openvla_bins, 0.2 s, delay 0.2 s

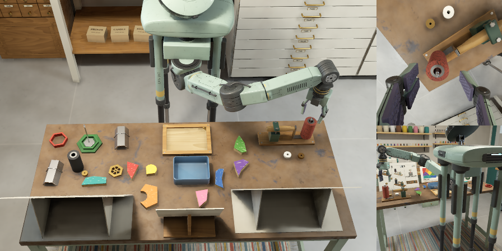R 520 -48 1788, -1 62 78, -85 -41 32, 66. Base. Camera 1551, 1 -62 -78

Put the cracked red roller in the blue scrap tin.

128 139 144 128 128 127 140 128 128 128
